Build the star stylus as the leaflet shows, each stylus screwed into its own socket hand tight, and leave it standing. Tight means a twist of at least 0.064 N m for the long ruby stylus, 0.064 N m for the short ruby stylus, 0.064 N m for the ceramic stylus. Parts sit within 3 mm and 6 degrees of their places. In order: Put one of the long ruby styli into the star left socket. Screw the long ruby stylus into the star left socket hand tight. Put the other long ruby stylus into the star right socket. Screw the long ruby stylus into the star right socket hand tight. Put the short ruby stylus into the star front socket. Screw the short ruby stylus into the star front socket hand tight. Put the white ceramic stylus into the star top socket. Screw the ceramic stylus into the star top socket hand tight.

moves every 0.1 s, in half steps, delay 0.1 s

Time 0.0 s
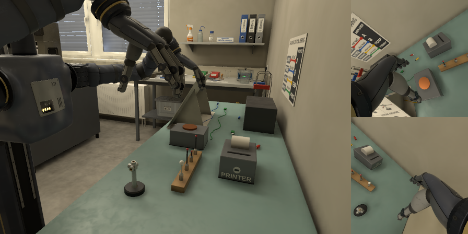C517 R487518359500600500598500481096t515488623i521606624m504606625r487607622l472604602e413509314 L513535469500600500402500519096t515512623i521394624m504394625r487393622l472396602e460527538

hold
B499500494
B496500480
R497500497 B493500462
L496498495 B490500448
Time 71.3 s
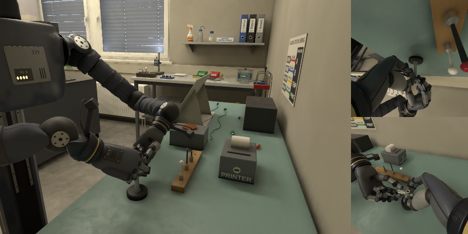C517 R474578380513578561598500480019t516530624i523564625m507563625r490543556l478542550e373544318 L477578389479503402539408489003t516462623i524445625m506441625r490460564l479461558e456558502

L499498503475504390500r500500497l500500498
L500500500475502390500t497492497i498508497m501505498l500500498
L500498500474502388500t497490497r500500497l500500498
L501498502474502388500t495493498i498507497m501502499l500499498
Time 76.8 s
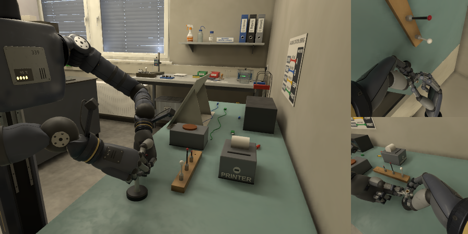C517 R474578381513578561598500480019t515530624i524563626m507564625r490543556l478542550e373544318 L476578389481500402465407507001t519460624i524446625m506442624r491460558l479460553e457551515

L501504502493500467500t496483493
L503502501493498467500
L503502501493498467500t494483493r499499499l500499499
L503502501494498469500
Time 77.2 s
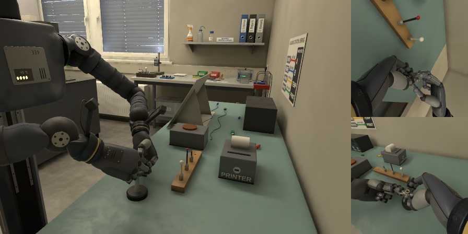C517 R474578381513578561598500480019t515530624i524563626m507564625r490543556l478542550e373544318 L476578389480500402443418512000t521459623i525445625m505443624r491459557l479459551e453555516

L503502501496498481500
Lt491484493i497510496r500498499
L503502501499500498500
hold
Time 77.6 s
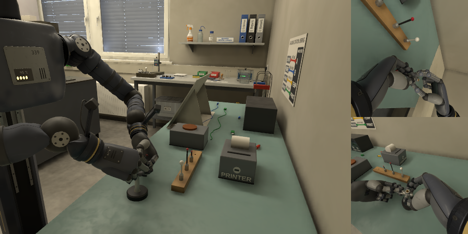C517 R474578381513578561598500480019t515530624i524564626m507564625r490543556l478542550e373544318 L476578389481500402435426513000t521459623i525444625m505443623r490458556l478458551e449559517

Lt489485493
L503502501t495489496i498508497m501502499
Rt503513497 Lt497496499i499503499m500501500
L503502501501498502500t500501500i500499500m500499500
Lt499502500i500498500m500497500
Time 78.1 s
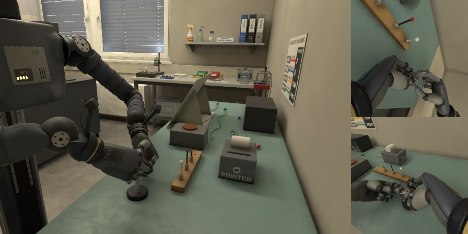C517 R474578381513578561598500480019t516530624i524564626m507564625r490543556l478542550e373544318 L476578389481500402434426513001t522460624i525444625m505443624r490457556l478458551e449558517

Rt502513496i498493497 L500502500501500506500t499503500i500496500m500496500
L500500500504500523500t499503500i500495500m500495500e524476498
L500500500507500542500t496507500i500494500m500495501r500502504l500502504
L502500499514500561500t494508500m501498501r500501504l500501503
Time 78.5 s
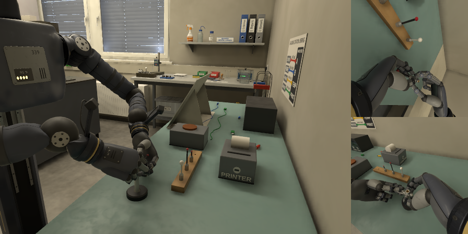C517 R474578381513578561598500480019t516530624i523564625m507563625r490543556l478542550e373544318 L477578389481499402444418511010t521464624i524440625m505438624r490457556l478458551e451556517

L502500499516502574500t495505500i499497500r500502507l501502506
L500498500517502580500i499499500m501500501r500500504l500500503
L500498500517502580500r500500503l500500503
L500498500515502581500r500500502l500500502
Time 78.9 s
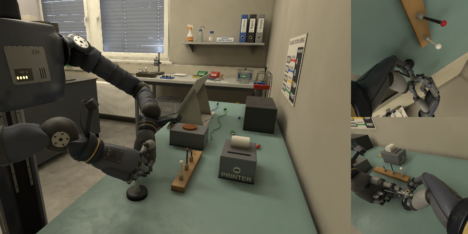C517 R474578381513578561598500480019t516530624i523564625m507563625r490543556l478542550e373544318 L477579389482500402497400501018t516470624i524436625m506436625r490459563l478460556e460548513

L499496498515502576500r500500502
Rt500513496m499494498 L499496498512502558500
L499498498506502536500r500500502l500500501
L500500500503500517500r500501501
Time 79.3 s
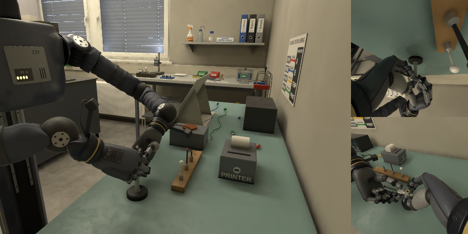C517 R474578381513578561598500480019t516530624i523564625m506563625r490543556l478542550e373544318 L477578389481500402545411492018t516470624i524436625m506436625r490459565l478460558e462549507

Lr500501501
hold
Ll501501501
L500500500502500499500
L500500500510496497500
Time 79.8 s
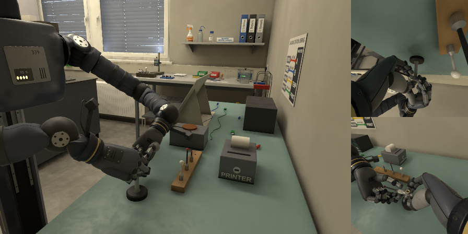C517 R474578381513578561598500480019t516529624i523563625m506563625r490543556l478542550e373544318 L477578389481499402549413491018t516470624i524436625m506436625r490460566l479461559e462549505

L500498500516492496500t499497500i500504500m500504500
Lt499496500i500505500m500505500
Lm500505500
Lt500497500i500505500m500505500
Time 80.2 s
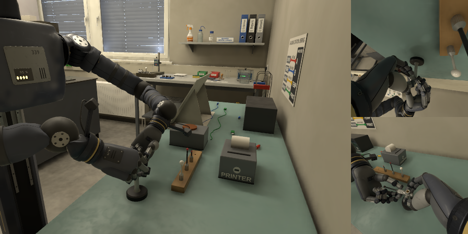C517 R474578381513578561598500480019t516529624i523563625m506563625r490543556l478542550e373544318 L477578389485507401548413486012t515467624i524440625m506440625r490460566l479461560e464547506

Lt500497500i500505500m500505500
Lt500497500i500505500m500501500
Lt500501500i500504500
Lt501493498i499503499m500505498r500500499l500500499
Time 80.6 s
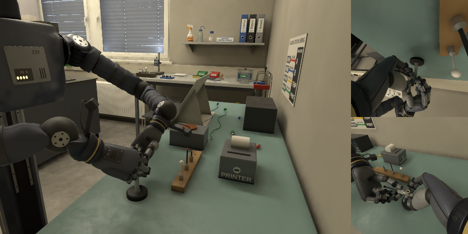C517 R474578381513578561598500480019t516530624i523563625m506563625r490543556l478542550e373544318 L477579389485507401548413486007t515465624i524444626m506443626r490460566l479461560e464547506

Lt502486495i498506497m499509496r500500497l500500497
Lt502485495l501500497
Li499507497m499509496r500500497
L500498500502500499500r500500497l501499497
L500498500501500497500
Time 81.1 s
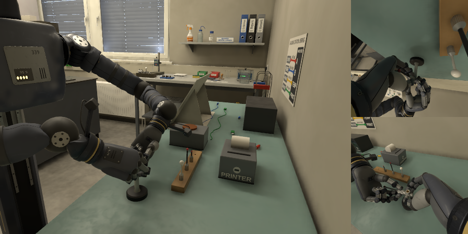C517 R474578381513578561598500480019t516530624i523563625m506563625r490543556l478542550e373544318 L477579389485507401548413486004t515463624i523445625m506444625r490460563l479461557e464547506

L500500500498500492500r500500497
Rt500513496i500493498 L500500500497500486500t501487496r500500497l500500498
L498500501496502477500
L500500500495502471500r500499497l500500498
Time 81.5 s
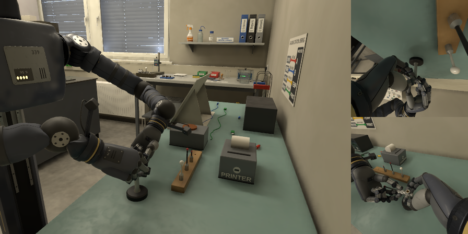C517 R474578380513578561598500480019t516530624i523564625m506563625r490543556l478542550e373544318 L477578389485507401543410487003t516463624i524445625m506444625r490460560l479460554e464547506

L500500500496502468500
L500500500496502468500
L500500500496502468500t499487495i498508497m500506497r499499499l500499499
L500500500495502466500
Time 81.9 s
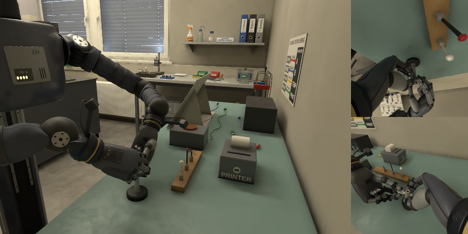C517 R474578380513578561598500479019t515530624i524564625m506563625r490543556l478542550e373544318 L477578389485508401520403489003t517463624i524445625m505445625r491459557l479460552e463546509

L500500500493502467500t497487495r499499499
L501500502494502469500
L501500502496502468500t495487495r500498499l500499499e499496510
L501502502495502466500t495485494i497510496m501506497
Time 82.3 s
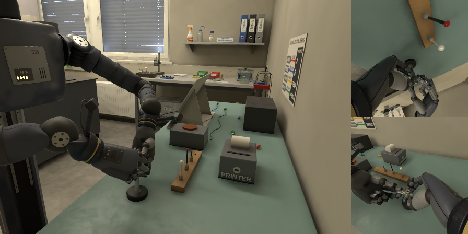C517 R474578381513578561598500479019t515530624i524564625m506564625r490543556l478542550e373544318 L477578389485507401495400493002t519462624i525444625m505446625r490458556l478459551e462546512

L500502500495502466500t495483494i497511496m501506497
L500500500494502469500t494482493i497512495m500506497
L503500501494502469500
L502500499495502466500t492483493i497513495m500505497
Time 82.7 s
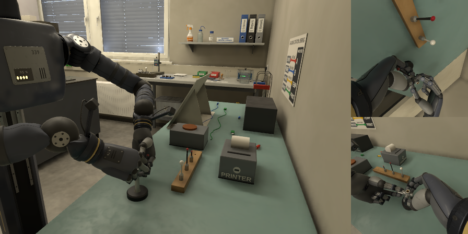C517 R474578381513578561598500479019t515530624i524564625m506564625r490543556l478542550e373544318 L476578389484507402471404497001t520461623i524444626m506448624r490457556l478458550e461546514

L500500500495502466500e473532506
L500500500495502471500t495488495i497510496m500503498e466540505
L501500502497500483500t497496499i499503499m500501500
L501502502497500495500t499502500i500499500m500499500
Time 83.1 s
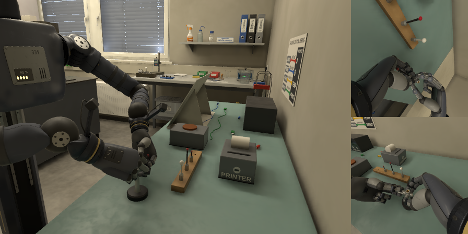C517 R474578381513578561598500479019t515530624i524564625m506564625r490543556l478542550e373544318 L476578389484508402449414502000t521460623i525444626m505449624r490457556l478458550e456552515

L502504499490510503500t499503500i500498499m500497500
L502504499485516511500t498504500i500497500m500495500
L504502500493510524500t498504500i500496500m500494501
L504500500505504541500t496507500i500494500m500489501r500502504l500501504
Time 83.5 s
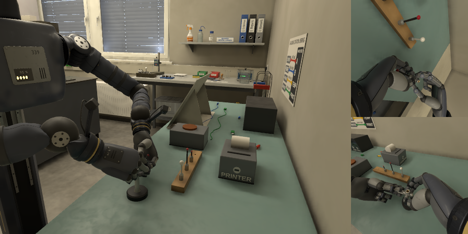C517 R474578381513578561598500479019t515530624i524564625m506564625r490543556l478542550e373544318 L476579389478501402450414510004t522464623i525441625m505447624r490457556l478458550e457550516

L502498499513502552500t495507501i499496500m501489501l500501503
L500498500516502557500t496504501m501492501r500502507l501502506
L498500501515502560500t497501501m501498501r500500504l500501502
L498498501514502558500r500500502l500500502
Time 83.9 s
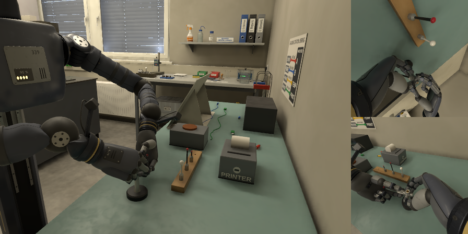C517 R474578381513578561598500480019t515530624i524564625m506564625r490543556l478542550e373544318 L477579389477499403485401504020t517471624i524436625m506435625r490459560l478460554e462545513

L499496498512502546500m500502500r500500502l500500502
L499498498508500530500r500500502
L499500498504500516500
Lr500500502l501500502
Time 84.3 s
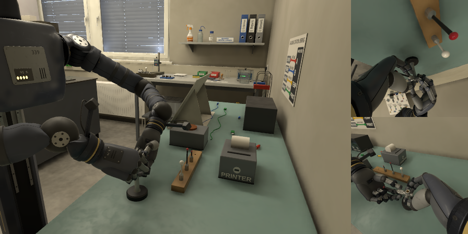C517 R474578381513578561598500480019t515530624i524564625m506564625r490543556l478542550e373544318 L477578389477499403520402496019t515470625i524436626m506436625r490459564l478460557e464545509

hold
hold
L498498501511504496500r500501501l500501501
L497496499520508495500t500495500i500505500m500504500
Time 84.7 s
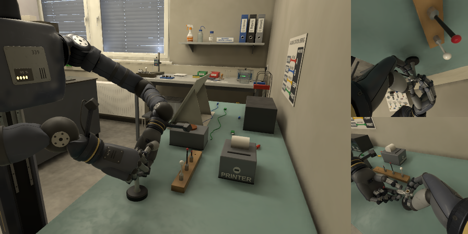C517 R474578381513578561598500480019t515530624i524564625m506564625r490543556l478542550e373544318 L477579389476500403522403494019t515470625i524436626m506436625r490459566l479460559e464545509

L499494498516506496500t500494500m500505500
Li500506500m500505500e509486495
Lt500495500i500506500m500505500
Lt500495500i500501500m500505500
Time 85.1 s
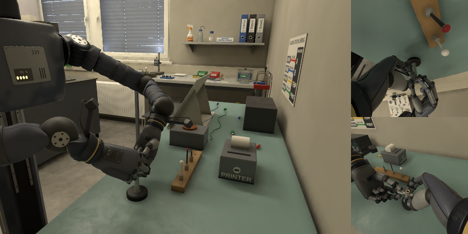C517 R474578380513578561598500480019t515530624i524564625m506564625r490543556l478542550e373544318 L476578389473510404519403484009t515465625i524441626m506441626r490460566l478461560e467541506

Lt500497500m500505500
Lt500500499i499500499
Lt500491497i498508498m500504498r500500499l500499499
Lt501484494i498512497m500506496r500500497l501500497
Lt501483494m500506496l501499497
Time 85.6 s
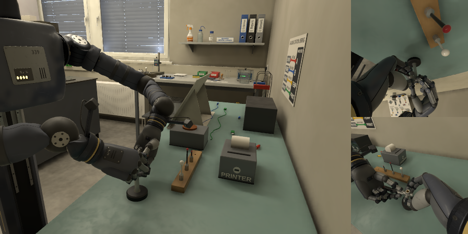C517 R474578381513578561598500480019t515530624i524564625m506564625r490543556l478542550e373543318 L476578389473510404519403484005t515464625i524441626m506445626r490460566l478461560e467540506

Lr500500497
Lr500500497l501499497
L498500501499500498500t502484494i497510496r500500497
L498500501498500492500m499506497r500500497l500500498
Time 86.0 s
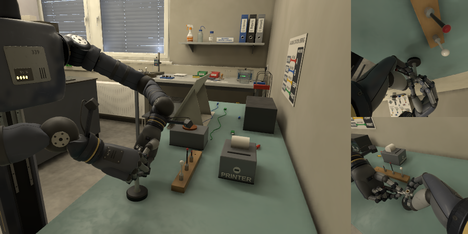C517 R474578381513578561598500480019t515530624i524564625m506564625r490543556l478542550e373543318 L476578389473510404519403485003t515462624i525443626m506445625r490460562l479460556e467540506

L498500501495502487500t502483494r500500497l500500498
L498500501493502479500i498511496m500507497l500500498
L500500500491502471500r500499497l500499498
L500500500491504468500t502482494l500499498
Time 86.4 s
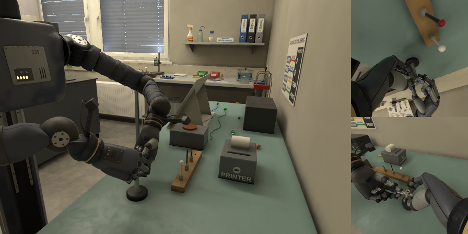C517 R474578381513578561598500480019t515530624i524563625m506564625r490543556l478542550e373544318 L476578389473510404506401488002t516462624i525443626m506446625r490460559l479460553e467540508

L500500500491504468500t501482493
L501500502491502468500t500481493i497512496r500499499l500499499
L501500502491502468500i496513495m499505497
L500500500490504469500t498481493r499499499
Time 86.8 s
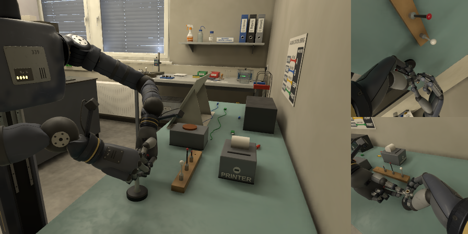C517 R474578381513578561598500479019t515530624i524564625m506564625r490543556l478542550e373544318 L476578389473510404481402495001t518461624i525442626m506447625r490459557l478459551e466541511

L500502500490504469500
L498502501491502468500t498481492i497515494r499498499
L498500501491502468500t497481492e492506511
L500500500491504468500t497480492
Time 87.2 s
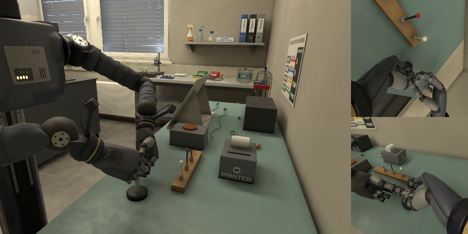C517 R474578381513578561598500479019t515530624i524564625m506563625r490543556l478542550e373544318 L476578389473510404458409502000t518461624i525442626m505449624r490457556l478458551e464542513

L500500500490504469500t496481492
L501502502490502469500
L501500502491502468500
L500500500491504468500
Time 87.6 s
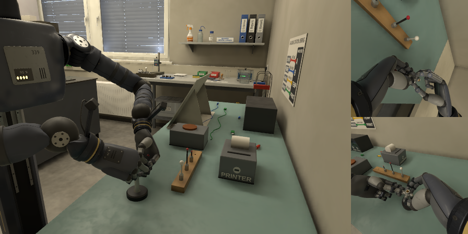C517 R474578381513578561598500479019t516530624i524564625m506563625r490543556l478542550e373544318 L476578389473510404438422510000t520459624i525443626m505449624r489457556l478458551e461545516

L500500500491504471500t495487495i497511496m500502499
L501502502495502482500t498496499i499504499m500501500
L500502500497498495500t499502500i500499500m500499500
L497502499490490503500t499503500i500498500m500497500
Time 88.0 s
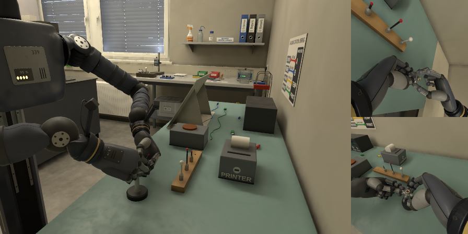C517 R474578381513578561598500479019t516530624i524564625m506563625r490543556l478542550e373544318 L476578389473510404426434515000t521459624i526442626m505450624r489457556l478458551e457550517

L497502502484482509500t498504500i499497500m500495500
L499500503493486524500t498504500i500496500m500494501e475528500
L501500502506494543500t497507500i499494499m501488502r500502504l501502502
L502500499512498562500t497506500i499496499m501487502r500501503l501503503
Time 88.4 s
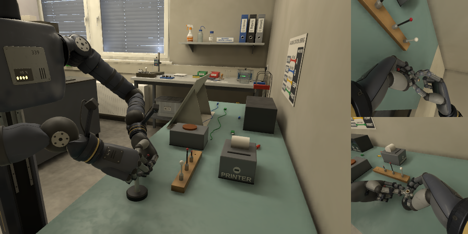C517 R474578381513578561598500479019t516530624i524564625m506563625r490543556l478542550e373544318 L476578389481501402435425512007t519464624i525438627m505445624r489457556l478458551e451557517

L503500498515500576500t497505500i498499499m502488501r500502507l501502504
L502500499518500586500m501497501r500500504l500501503e536468478
L500500500520500594500t498501500m500501500r500500503l500499504
L497498499521502598500i500501500m500503500r500500502
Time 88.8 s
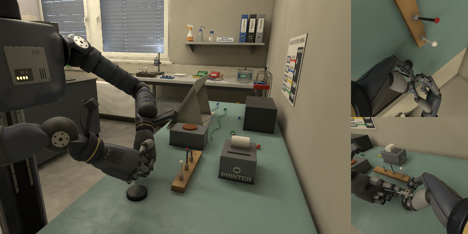C517 R474578381513578561598500480019t515530624i524563625m506563625r490543556l478542550e373544318 L477579389482501402488401501020t516470624i524435625m507433625r490459562l479461556e459549514

L499496498520502601500r500500502l500500503
L499496498518502589500m500501500r500500502e514500455
L499496498510500559500r500500502
L500496500505500529500l501500501
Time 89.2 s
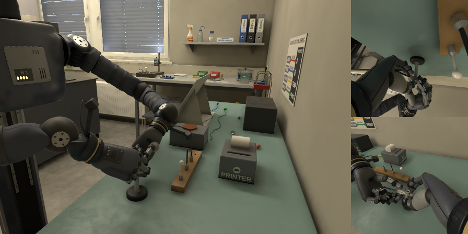C517 R474578381513578561598500480019t515530624i524563625m506563625r490543556l478542550e373544318 L477578389481501402553416489019t515470624i524436625m507436625r490459565l478461559e463549505

L498500501502500512500r500501501
hold
hold
hold
L502498499511502496500
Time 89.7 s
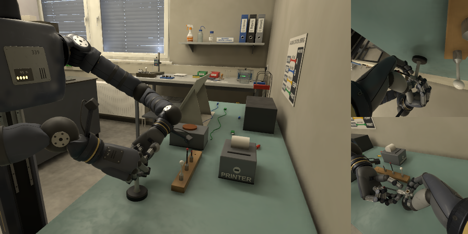C517 R474578381513578561598500480019t515530624i524563625m506563625r490543556l478542550e373544318 L476578389482501402561421488019t515470624i524436625m506436625r490460566l479461560e463549503

L502498499522504494500t500497500i500504500m500504500
L502498499516502496500t500496500i500505500m500505500
Li500505500m500505500
Lt500497500i500506500m500505500
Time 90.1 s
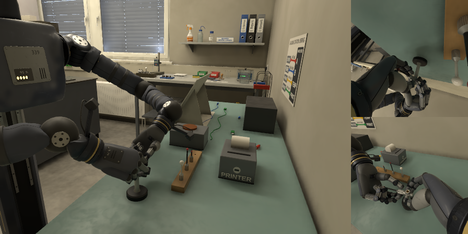C517 R474578381513578561598500480019t515530624i524563625m506563625r490543556l478542550e373544318 L477578389480511403558421479014t515468624i524439626m506439625r490460566l479461560e466546502

Lt500497500i500506500m500505500
Lt500497500i500506500m500505500
Li499503499m500502499
Lt501490497i498505498m499505497r500500498l500500498
